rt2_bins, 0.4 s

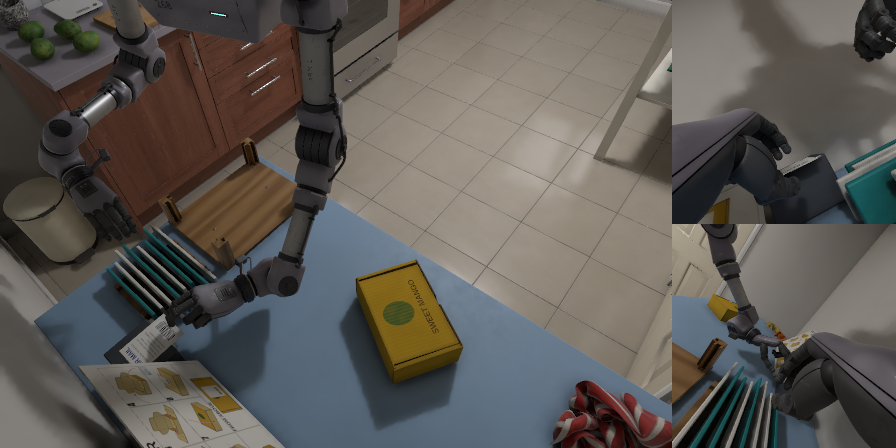R 333 -158 175, 15 40 -91, 31 85 42, 12, tips 15 33 125, 22 60 125, 5 60 126, -12 61 121, -31 62 110. L 448 43 87, 67 -55 -50, -50 18 -85, 33, tips 15 -23 124, 23 -71 125, 5 -71 125, -11 -40 66, -27 -38 59. Base. Camera 706 591 963, -55 -30 -78, -41 91 -6

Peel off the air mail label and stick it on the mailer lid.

0 128 128 128 128 128 128 221 128 128 128 128 128 128 128 128 128 128 128 128 128 128 128 143 117 124 128 128 128 193 128 124 128 128 132 128 128 131 128 128 128 128 128 128 128 128 128 128
